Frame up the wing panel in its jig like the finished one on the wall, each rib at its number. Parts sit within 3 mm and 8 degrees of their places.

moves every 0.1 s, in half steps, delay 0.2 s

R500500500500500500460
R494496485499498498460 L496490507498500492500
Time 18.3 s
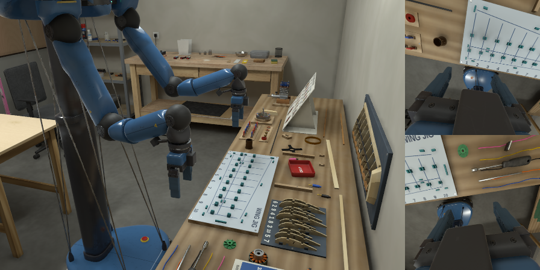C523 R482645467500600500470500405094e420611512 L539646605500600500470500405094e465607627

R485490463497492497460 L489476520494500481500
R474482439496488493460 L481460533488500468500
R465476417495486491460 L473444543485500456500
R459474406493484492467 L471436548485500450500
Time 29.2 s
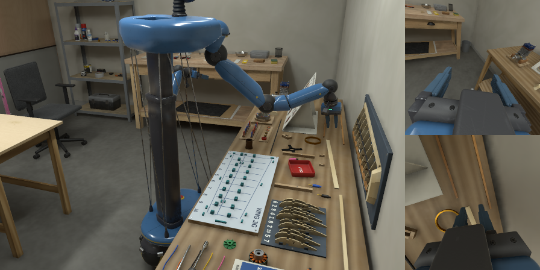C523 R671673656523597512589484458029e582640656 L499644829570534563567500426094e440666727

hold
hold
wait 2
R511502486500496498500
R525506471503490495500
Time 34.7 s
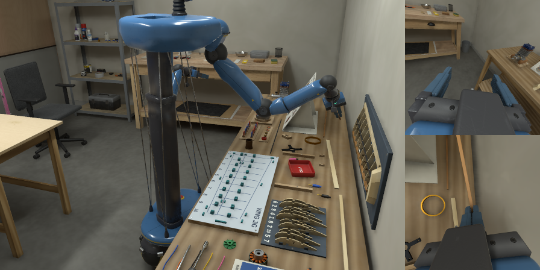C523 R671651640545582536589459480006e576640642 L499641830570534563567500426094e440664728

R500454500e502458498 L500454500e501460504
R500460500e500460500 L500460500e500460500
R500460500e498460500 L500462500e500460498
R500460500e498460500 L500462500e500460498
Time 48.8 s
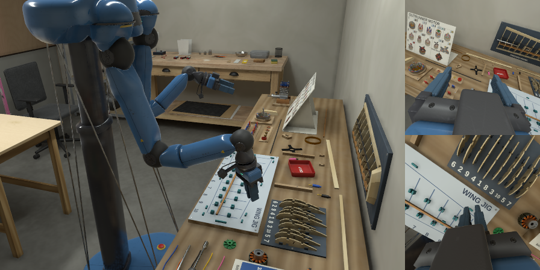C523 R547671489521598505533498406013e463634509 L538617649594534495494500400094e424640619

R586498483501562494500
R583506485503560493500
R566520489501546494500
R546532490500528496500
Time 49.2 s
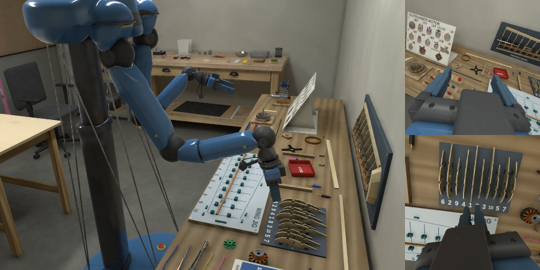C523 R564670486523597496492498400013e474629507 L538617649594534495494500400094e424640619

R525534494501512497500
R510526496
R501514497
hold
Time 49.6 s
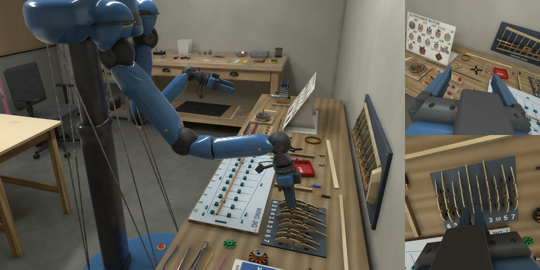C523 R575676484524597492468500405013e483623507 L538617649594534495494500400094e424640619

hold
hold
hold
hold
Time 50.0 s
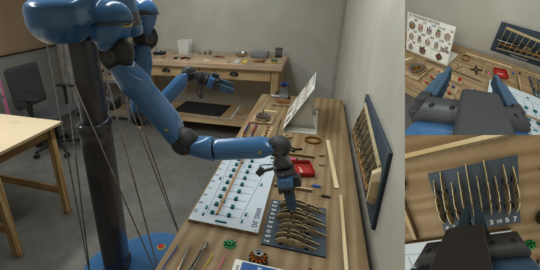C523 R575678483524597492468500405013e483623506 L538617649594534495494500400094e424640619

R500500500500502500500
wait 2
R504516500
R508534497
R508540497
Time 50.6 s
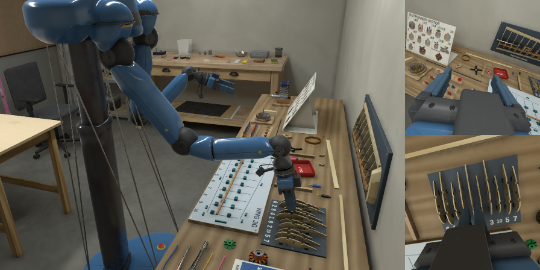C523 R575678483524597492467500406013e483623507 L538617649594534495494500400094e424640619

R510536496
R508528497
R504520500
hold
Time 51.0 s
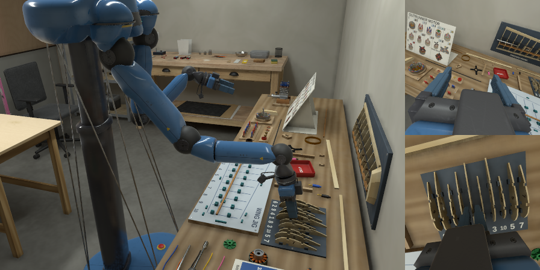C523 R577686483524597492467500405013e485621506 L538617649594534495494500400094e424640619

R500500500
R500500500500500500487
hold
hold
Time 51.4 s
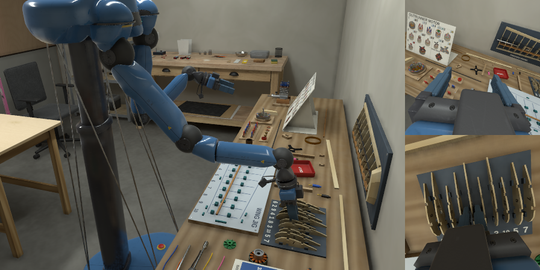C523 R578689483524597491467500405013e486620506 L538617649594534495494500400094e424640619

hold
hold
hold
hold
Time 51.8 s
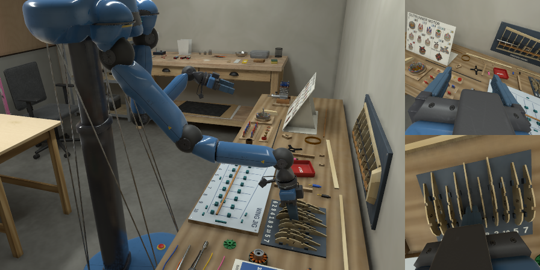C523 R578689483524597492467500405003e487620506 L538617649594534495494500400094e424640619

hold
E509500
E532500
E563500
E588500
E595500
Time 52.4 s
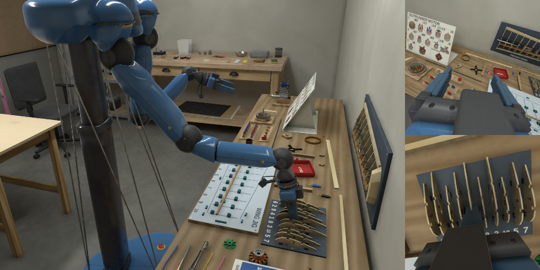C523 R578689483524597492467500405003e487620506 L538617649594534495494500400094e424640619

E580500
E550500
hold
hold
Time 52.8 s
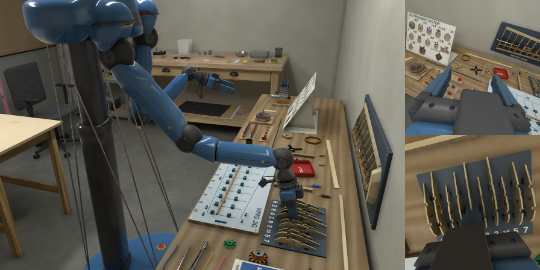C523 R578689483524597492467500405003e487620506 L538617649594534495494500400094e424640619

hold
hold
hold
hold
R500476500
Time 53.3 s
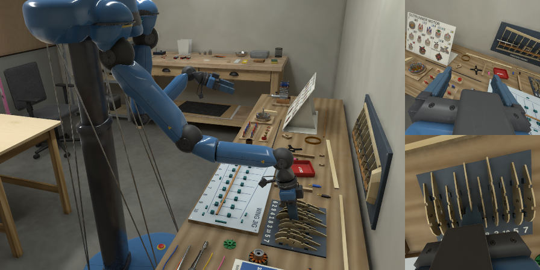C523 R578689483524597492467500405003e487620506 L538617649594534495494500400094e424640619

R500454500
R498442506
R495440518
R489452549
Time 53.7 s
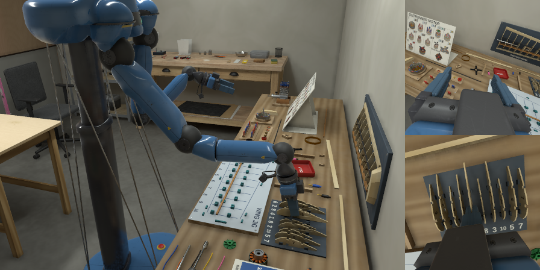C523 R578682483524597492467500406003e486621506 L538617649594534495494500400094e424640619

R483468581
R480482599
R479490606
R479494610
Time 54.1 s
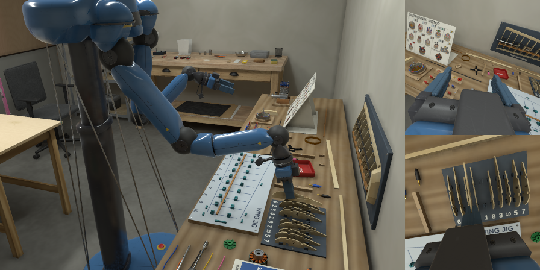C523 R575673499524597491467500406003e481625513 L538617649594534495494500400094e424640619

R479496608
R479498606
R479498608
R479498608
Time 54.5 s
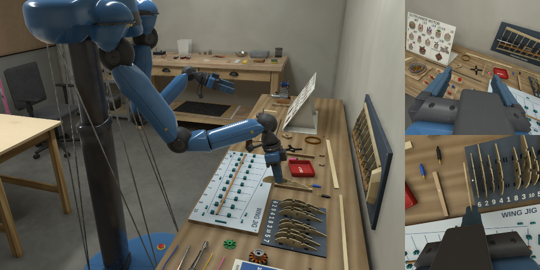C523 R570672520524597491467500406003e478628520 L538617649594534495494500400094e424640619

R479498608
R479498608
R481498605
R481498605
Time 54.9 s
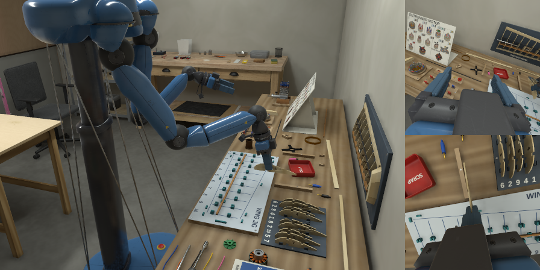C523 R565671544524597491467500406003e475629529 L538617649594534495494500400094e424640619

R479496608
R477496608
R479496608
R479500606
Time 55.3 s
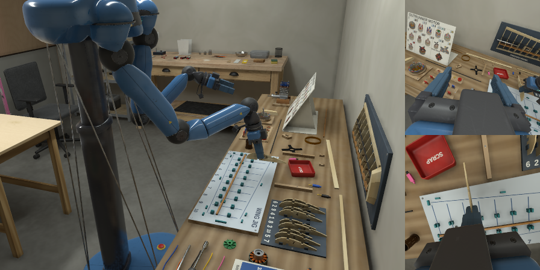C523 R560671568524597491467500406003e475627538 L538617649594534495494500400094e424640619

R479502606
R479506606
R480514599
R485528573
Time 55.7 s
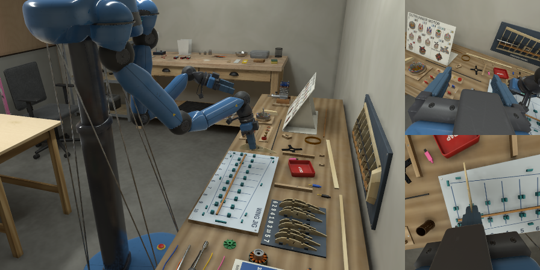C523 R556671592524597491467499406003e476622549 L538617649594534495494500400094e424640619

R491540543
R497542518502498500500
R500536504
R500520498
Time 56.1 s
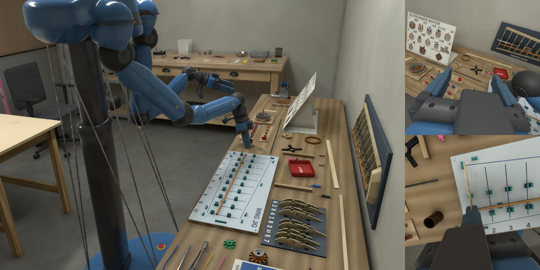C523 R553678606524597491467499405003e478617559 L538617650594534495494500400094e424640619

hold
hold
hold
hold
hold
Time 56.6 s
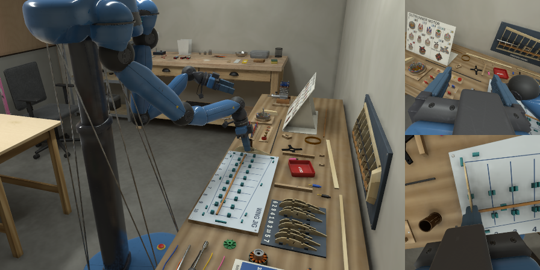C523 R553682606524597492468500405003e478616559 L538617649594534495494500400094e424640619

hold
R500506500498500500500
R502512500
R502514500
R500514498
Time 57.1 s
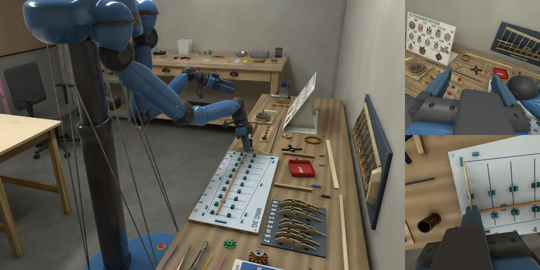C523 R553683606524597491468499405003e478616559 L538617649594534495494500400094e424640619

R500514498
R500514500
R500516498
hold
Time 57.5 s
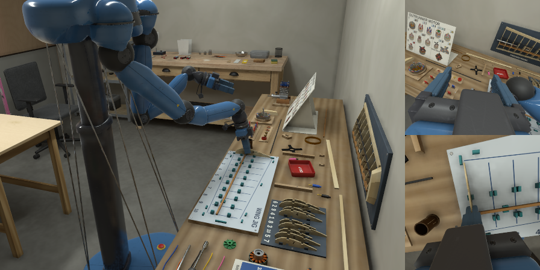C523 R553685606524597491468499405003e479615560 L537617649594534495494500400094e424640619

hold
hold
hold
hold
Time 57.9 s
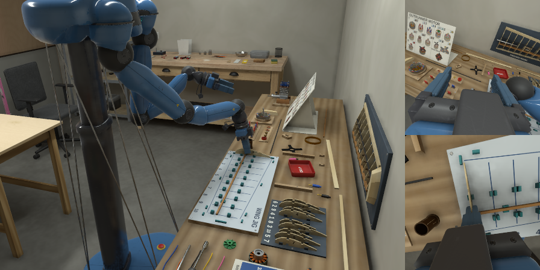C523 R553685606524597491468500405003e479615560 L537617649594534495494500400094e424640619

R500506498
R500496498
R500488498
R500482500
R498486500
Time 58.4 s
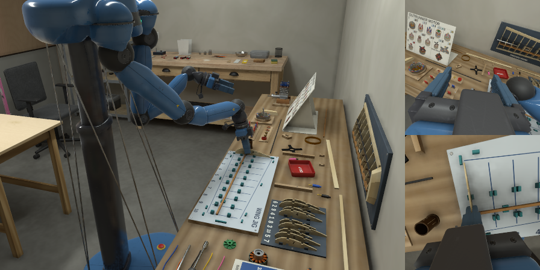C523 R553685606524597491468499405003e479616560 L538617649594534495494500400094e424640619

hold
hold
hold
hold
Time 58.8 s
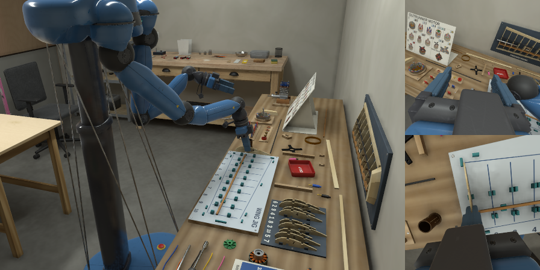C523 R553682606524597491468499405003e478616560 L538617649594534495494500400094e424640619

hold
hold
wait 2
R500504500
R498508500500500498500
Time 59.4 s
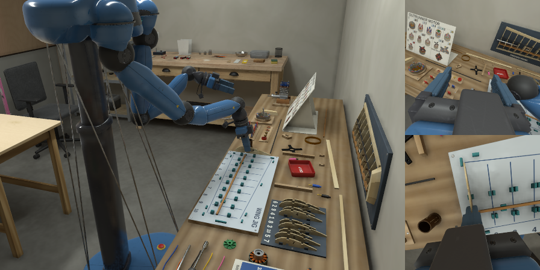C523 R553682606524597491468499405003e478616560 L538617649594534495494500400094e424640619

R498510500
R498512500
R500508500
R502504500
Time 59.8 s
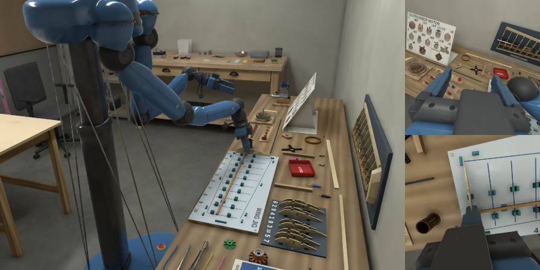C523 R553684606525596491468499405003e478616559 L538617649594534495494500400094e424640619

R502502500
hold
R498500500
hold
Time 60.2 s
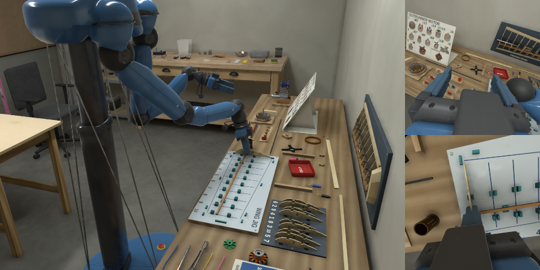C523 R553685606525596491468499405003e478616560 L538617649594534495494500400094e424640619

R498502500
R500502498
R500506498
R500508500
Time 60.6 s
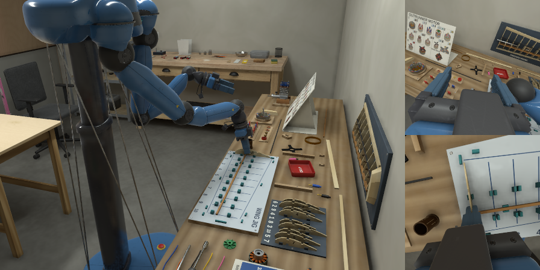C523 R553685606525596491468500405003e478616560 L538617649594534495494500400094e424640619

R500506500
hold
hold
R500502498500500498511
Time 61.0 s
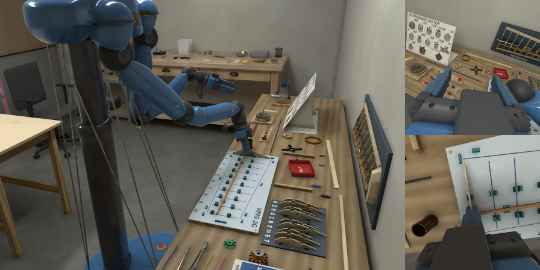C523 R553687606525596491468500405003e478615560 L538617649594534495494500400094e424640619

hold
hold
hold
R500502500
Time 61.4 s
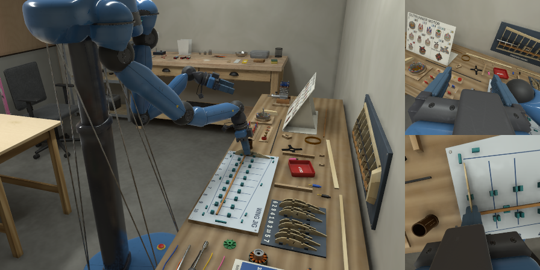C523 R553687606525596491468500405006e478616560 L538617649594534495494500400094e424640619

hold
hold
hold
R496478500
R494456500
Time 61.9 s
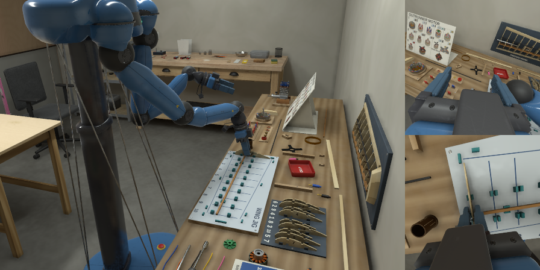C523 R553687606526596491468500405014e478616560 L538617649594534495494500400094e424640619

R493450490
R496454474
R506464443
R519474417
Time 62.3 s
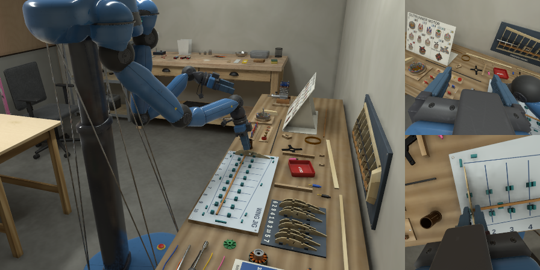C523 R551678604526596491468500405014e476618558 L538617649594534495494500400094e424640619

R524486404
R526492402
R526494402
R526494402498500502500
